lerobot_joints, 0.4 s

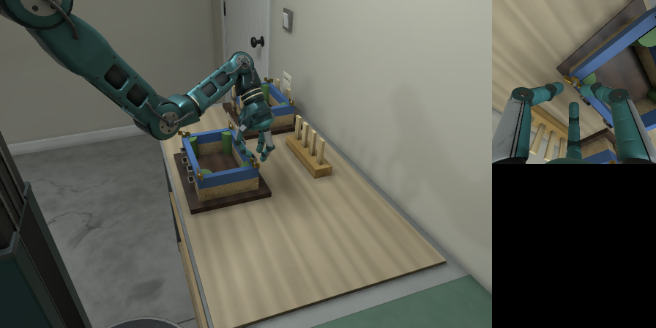R joints -26 27 81 -43 -108 -98, 507 126 152, 0 0 -100, -33 94 0, 31, tips 0 -28 152, 17 10 150, -20 12 151. Torso joints 836. Base. Camera 202 -697 709, 26 79 -56, 95 -32 -2
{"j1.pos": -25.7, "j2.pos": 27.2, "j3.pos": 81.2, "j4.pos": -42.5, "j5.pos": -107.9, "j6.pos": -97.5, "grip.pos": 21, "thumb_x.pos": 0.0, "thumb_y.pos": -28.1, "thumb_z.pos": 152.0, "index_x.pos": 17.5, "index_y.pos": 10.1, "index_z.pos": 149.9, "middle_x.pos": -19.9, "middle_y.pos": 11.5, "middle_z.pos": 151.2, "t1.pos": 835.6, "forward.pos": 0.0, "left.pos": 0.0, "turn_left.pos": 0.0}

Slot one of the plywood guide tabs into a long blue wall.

{"j1.pos": -26.2, "j2.pos": 30.5, "j3.pos": 82.1, "j4.pos": -41.1, "j5.pos": -102.2, "j6.pos": -107.6, "grip.pos": 21, "thumb_x.pos": 0.0, "thumb_y.pos": -24.8, "thumb_z.pos": 152.6, "index_x.pos": 21.0, "index_y.pos": 12.8, "index_z.pos": 152.4, "middle_x.pos": -21.2, "middle_y.pos": 12.5, "middle_z.pos": 152.5, "t1.pos": 835.6, "forward.pos": 0.1, "left.pos": 0.0, "turn_left.pos": 0.0}
